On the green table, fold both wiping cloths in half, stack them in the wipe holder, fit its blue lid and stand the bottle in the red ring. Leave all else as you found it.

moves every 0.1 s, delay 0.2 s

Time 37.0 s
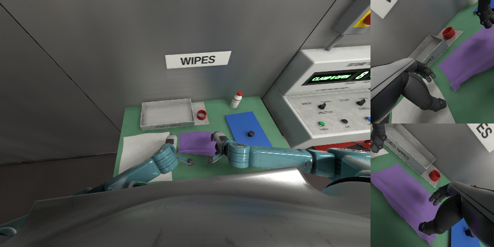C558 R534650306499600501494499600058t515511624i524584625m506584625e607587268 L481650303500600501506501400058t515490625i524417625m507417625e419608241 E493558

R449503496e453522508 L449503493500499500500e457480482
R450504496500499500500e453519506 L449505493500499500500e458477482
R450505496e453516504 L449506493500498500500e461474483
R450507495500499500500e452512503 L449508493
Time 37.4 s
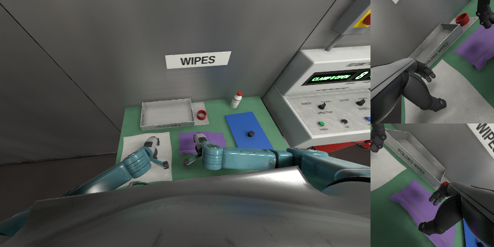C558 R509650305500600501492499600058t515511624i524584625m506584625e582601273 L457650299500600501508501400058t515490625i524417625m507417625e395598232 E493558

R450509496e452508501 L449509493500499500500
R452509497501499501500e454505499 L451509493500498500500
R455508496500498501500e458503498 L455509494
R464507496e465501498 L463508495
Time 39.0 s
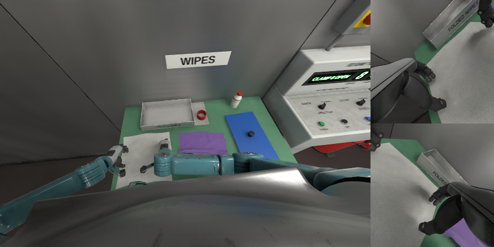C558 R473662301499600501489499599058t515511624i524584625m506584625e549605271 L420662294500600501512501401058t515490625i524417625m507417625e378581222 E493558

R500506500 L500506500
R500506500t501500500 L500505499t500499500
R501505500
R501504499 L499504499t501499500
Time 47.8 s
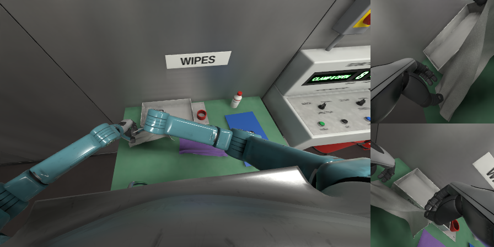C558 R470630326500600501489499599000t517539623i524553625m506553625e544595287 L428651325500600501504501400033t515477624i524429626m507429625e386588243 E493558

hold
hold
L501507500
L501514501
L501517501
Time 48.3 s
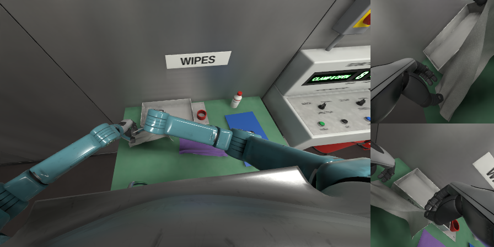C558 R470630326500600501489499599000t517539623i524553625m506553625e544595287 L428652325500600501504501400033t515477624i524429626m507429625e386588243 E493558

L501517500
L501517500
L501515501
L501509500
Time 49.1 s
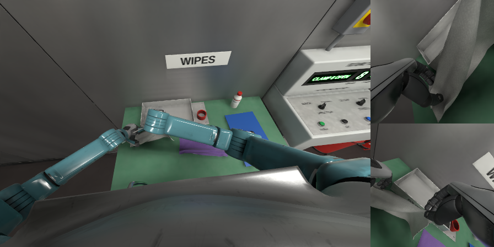C558 R470630326500600501489499599000t517539623i524553625m506553625e544595287 L428662326500600501504501400033t515477624i524429626m507429625e390592243 E493558

Lt500494500i500506500m500504500
hold
Li500506500m500504500
Lt500496500i500506500m500504500
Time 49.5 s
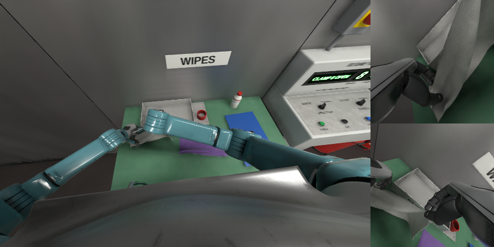C558 R470630326500600501489499599000t516539623i524553625m506553625e544595287 L428662326500600501504501400026t516473624i524433626m507432625e390592243 E493558

Lt499496500i500506500m500504500
Li500506500m500504500
Lt500496500i500506500m500504500
Lt500496500i500506500m500504501
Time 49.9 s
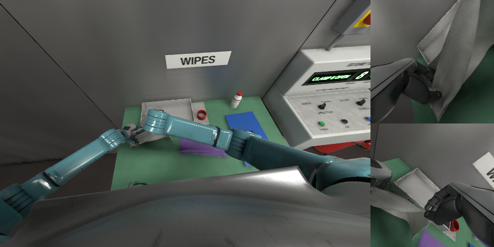C558 R470630326500600501489499599000t516539623i524553625m506553625e544595287 L428662326500600501504501400016t515469624i524440626m507436625e390592243 E493558

Lt500496500i500506499m500504500
Lt500495500i500507499m500505500
Lt500495500i500506500m500506500
Lt500495500i500505500
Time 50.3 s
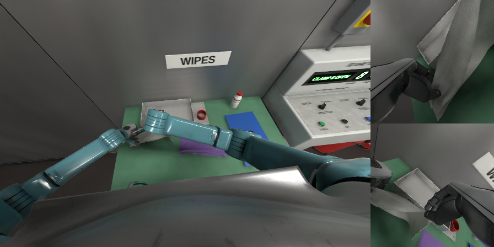C558 R470630326500600501489499599000t516539623i524553625m506553625e544595287 L428662326500600501504501400006t515465625i524447625m507441625e390592243 E493558

Lt500494500i499505499m500506500
Lt500493499m500506499
Lt500495499i499503499m500507499
Lt500494498m499505499
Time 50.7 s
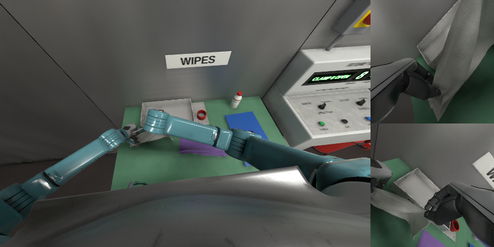C558 R470630326500600501489499599000t516539623i524553625m506553625e544595287 L428662326500600501504501400001t515464626i525449626m507446626e390592243 E493558

Lt500489497i498505498m499504498
Lt501484495i498507497m499505496
Lt501481494i497508497m499507496
hold
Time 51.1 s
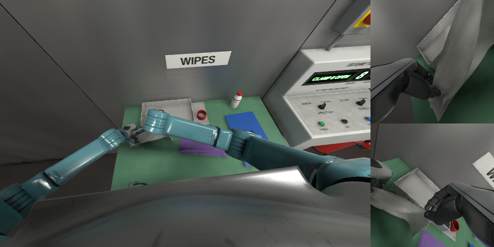C558 R470630326500600501489499599000t516539623i524553625m506553625e544595287 L428662326500600501504501400000t515464626i524450626m507448626e390592243 E493558

hold
hold
L500498500
L499496500
L499495501
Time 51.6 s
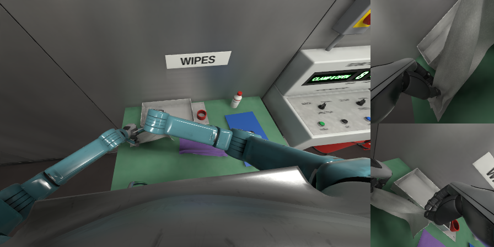C558 R470630326500600501489499599000t516539623i524553625m506553625e544595287 L428662326500600501504501400000t515464626i524450626m506448626e390592243 E493558

L499494501
R499499501 L498490500
R499498502 L497485500500499500500
R500498503 L495479500500498500500
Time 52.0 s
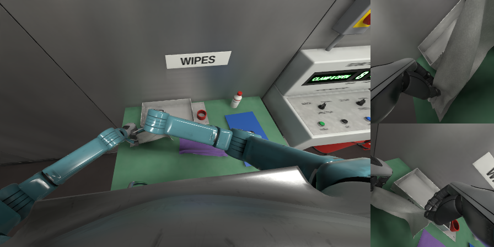C558 R470630326500600501489499599000t516539623i524553625m506553625e544595287 L428659326500600501504501400000t514464626i524450626m506449626e388591243 E493558

R500497504 L493474500e487487501
R500497505 L493470500500498499500e486485502
R499497505 L492469500
R499496505 L492469500500498500500
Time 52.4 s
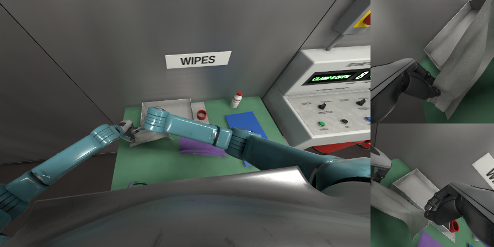C558 R470628328500600501489499599000t516539623i524553625m506553625e543594288 L425649326500600501507501400000t514464626i524450626m506449626e384586243 E493558

R499496504 L492470500
R500496504 L493470500499498500500
R500497505 L493470500
R499498504e501495505 L494475500500498500500
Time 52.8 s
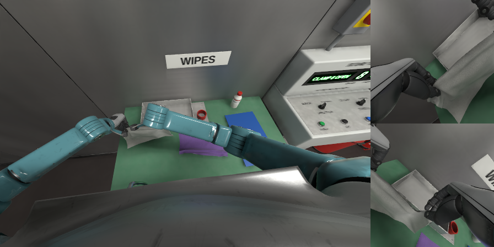C558 R469627329500600501489499599000t516539623i524553625m506553625e543593289 L422636325500600501509501400000t514464626i524450626m506449626e379580243 E493558

R499498503e501494507 L495481500
Re501496505 L497489500
hold
hold
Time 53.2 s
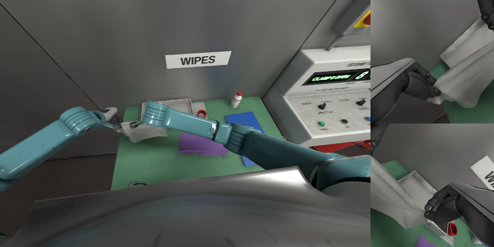C558 R469626331500600501489499599000t516539623i524553625m506553625e543591291 L420627325500600501512501401000t514464626i524450626m506449626e377577243 E493558

hold
hold
hold
hold
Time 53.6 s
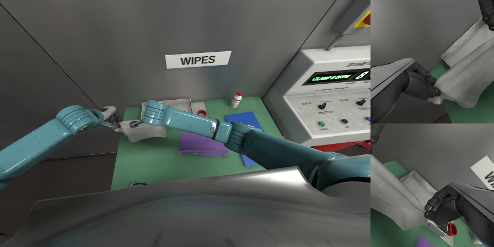C558 R469626331500600501489499599000t516539623i524553625m506553625e543591291 L420626325500600501512501401000t514464626i524450626m506449626e377576243 E493558

hold
hold
hold
hold
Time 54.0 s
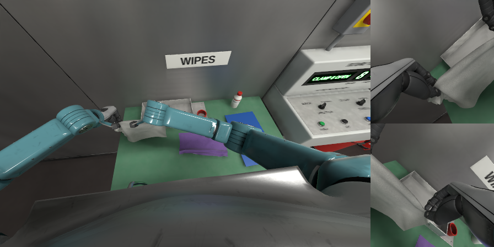C558 R469626331500600501489499599000t516539623i524553625m506553625e543591291 L420626325500600501512501401000t514464626i524450626m506449626e377576243 E493558

hold
hold
hold
hold
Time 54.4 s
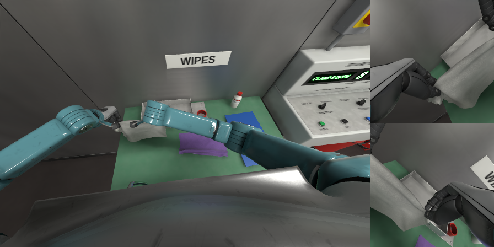C558 R469626331500600501489499599000t516539623i524553625m506553625e543591291 L420626325500600501512501401000t514464626i524450626m506449626e377576243 E493558

R497492498e499494506 L503502499500500496500
R494483496e497487512 L507504497501500492500
R491477494e494480517 L509505496501500490500
R490474493e493476519 L510505495501500488500
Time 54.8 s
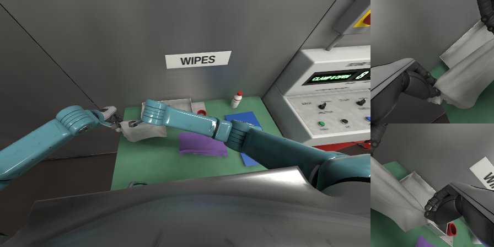C558 R468622330500600502489498599000t516539623i524553625m506553625e542588293 L421627325506600502512501401000t514464626i524450626m506449626e376576241 E493558

R490472493499500500500e492474519 L511506495501500487500
R490471493e491472517 L511506495502500487500
R490471493e490470516 L511507495502500487500
R489471492e489469515 L511507495501500487500
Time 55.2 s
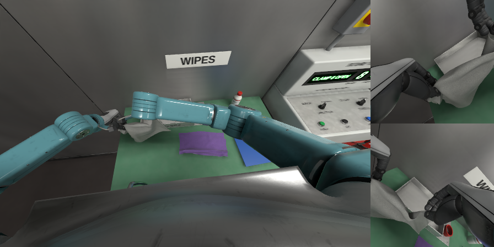C558 R464612328500600501489499599000t516539623i524553625m506553625e540580299 L426629323521598503512501401000t514464626i524450626m506449626e376576239 E493558

R489472492e489468513 L511507495501500487500
R490472493e489466512 L511506496502500487500
R490472494e489465510 L511506496502500488500
R490474494e490466508 L511507495501500488500
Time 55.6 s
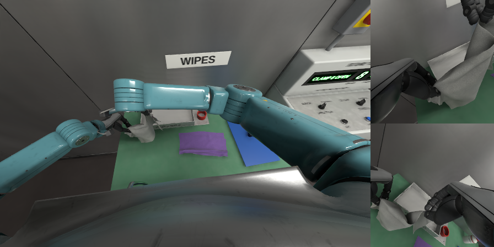C558 R459599324500600501489499599000t516539623i524553625m506552625e534564307 L432632321542591506512501401000t514464626i524450626m506449626e375577234 E493558

R492477494e492470505 L509506496501500490500
R494483496e494477503 L507505497501500492500
R497491498e498487502
R499497499
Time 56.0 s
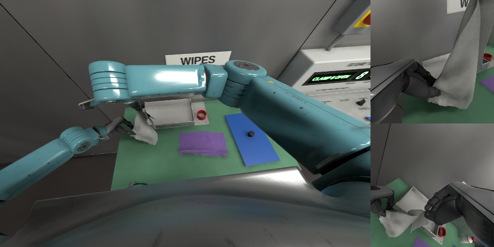C558 R456589322500600501489499599000t516539623i524553625m506552625e531551310 L437634320555583507512501401000t514464626i524450626m506449626e376578231 E493558

L500500500
hold
hold
Lt502482494m499506497
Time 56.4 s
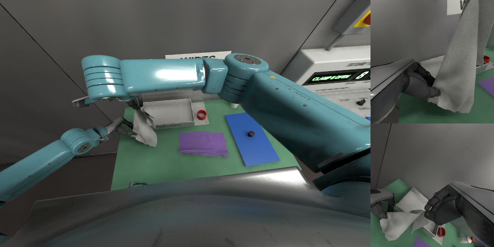C558 R456588321500600501489499599000t516539623i524553625m506552625e530550310 L437634319556583507512501401000t514464626i524450626m506449626e376578231 E493558

Lt501491497i500500499m500498499
Lt501507499i501486502m500486500
Lt501519499i502477501m500477500
Lt501521499i501475500m500481499
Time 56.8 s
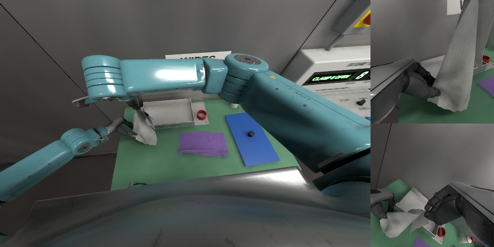C558 R456588321500600501489499599000t516539623i524553625m506552625e530550310 L437634319556583507512501401002t514464625i524449626m506445625e376578231 E493558

Lt500514499i499483498m500487499
Li499491498m500494500
Lt500501500
hold
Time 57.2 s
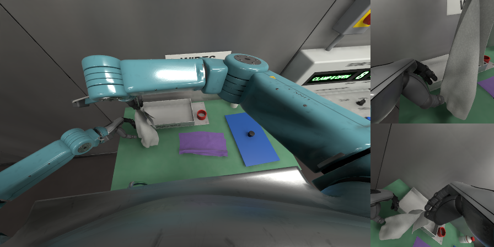C558 R456588321500600501489499599000t516539623i524553625m506552625e530550310 L437634319556583507512501401043t515483624i524425626m506424625e376578231 E493558

hold
hold
hold
hold
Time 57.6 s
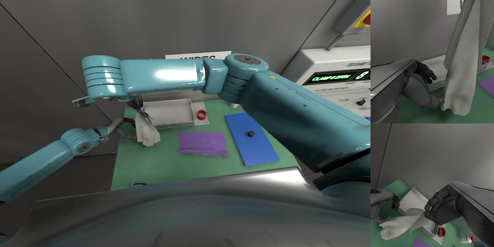C558 R456588321500600501489499599000t516539623i524553625m506552625e530550310 L437634319556583507512501401045t515483624i524424625m506423625e376578231 E493558

hold
hold
hold
hold
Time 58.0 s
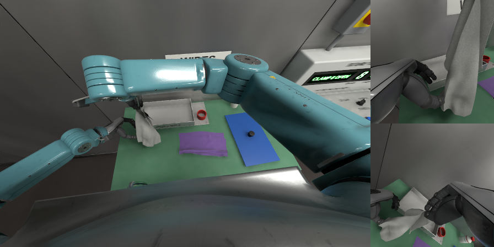C558 R456588321500600501489499599000t516539623i524553625m506552625e530550310 L437634319556583507512501401045t515483624i524424625m506423625e376578231 E493558

hold
hold
hold
hold
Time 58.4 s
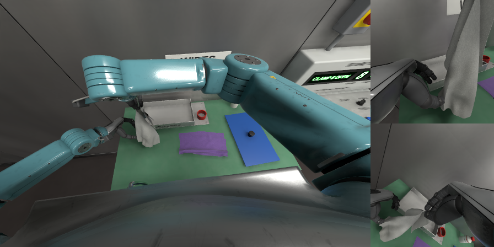C558 R456588321500600501489499599000t516539623i524553625m506552625e530550310 L437634319556583507512501401045t515483624i524424625m506423625e376578231 E493558

hold
hold
hold
hold
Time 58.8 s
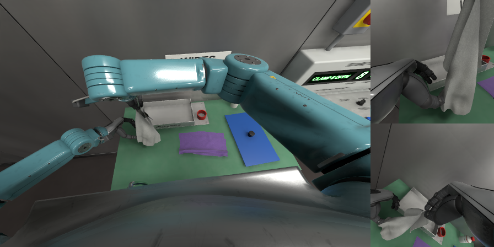C558 R456588321500600501489499599000t516539623i524553625m506552625e530550310 L437634319556583507512501401045t515483624i524424625m506423625e376578231 E493558

hold
hold
hold
hold
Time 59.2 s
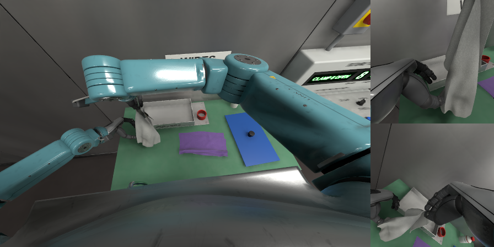C558 R456588321500600501489499599000t516539623i524553625m506552625e530550310 L437634319556583507512501401045t515483624i524424625m506423625e376578231 E493558

hold
L496500496500497498500t500501500i500499500m500499500
L492500492501494496500t500503500i500497500m500497500
L491500489501492496500
L491500489501492496500t500502500
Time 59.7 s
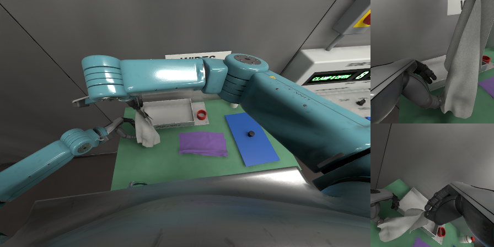C558 R456588321500600501489499599000t516539623i524553625m506552625e530550309 L436634318557582509515501401045t515483624i524423625m506423625e375578228 E493558

L493501490501493496500
L495501491501493496500
L498501491501492496500
L500502492502492496500
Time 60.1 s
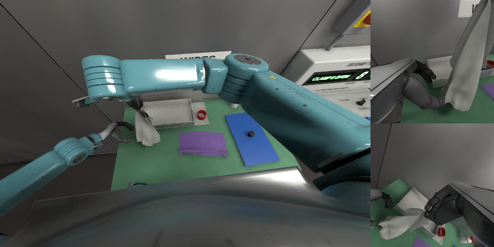C558 R456588321500600501489499599000t516539623i524553625m506552625e530550310 L433634315560578516525501403050t515486624i524421625m506420625e375578222 E493558

R500500500 L502502493502493496500
L503502493501493496500e512511483
L503502493501492496500e514511482
L503502493502492496500
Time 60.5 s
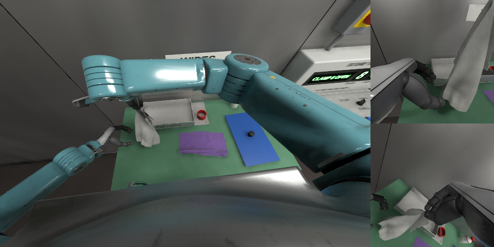C558 R456588321500600501489499599000t516539623i524553625m506552625e530550310 L433634311563574526537501407050t515486624i524421625m506420625e381583212 E493558

L503502493502492496500
L503502494502492496500
L504501495502493497500
L505501497502494497500
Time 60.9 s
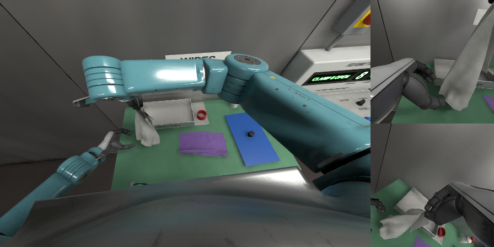C558 R456588322500600501489499599000t516539623i524553625m506552625e530550310 L434635309563569535548501412050t515486624i524421625m506420625e389589204 E493558

L507502500501495497500
L509502504501495497500
L511503506501496498500
L512503508502497498500
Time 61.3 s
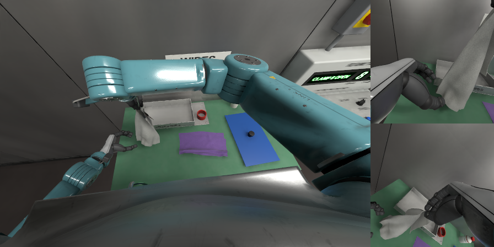C558 R456588322500600501489499599000t516539623i524553625m506552625e530550310 L436635308563566541554501416050t515486624i524421625m506420625e395593200 E493558

L512502508502497498500
L511501507501497498500
L507501504
L502501502
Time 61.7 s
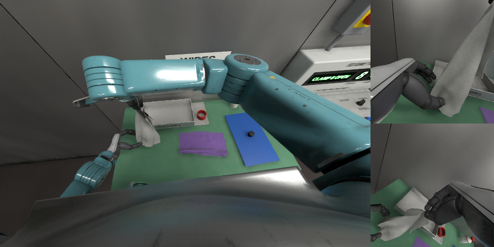C558 R456588322500600501489499599000t516539623i524553625m506552625e530550310 L441636311563562546559501419050t515486624i524421625m506420625e404599200 E493558

hold
hold
hold
hold
hold
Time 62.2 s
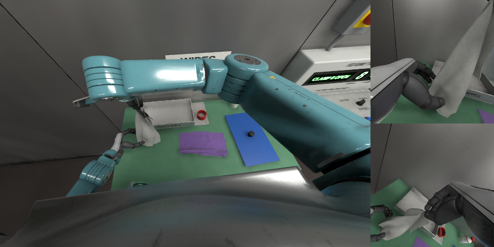C558 R456588321500600501489499599000t516539623i524553625m506552625e530550310 L443637312563562547560500420050t515486624i524421625m506420625e406600201 E493558

hold
hold
hold
hold
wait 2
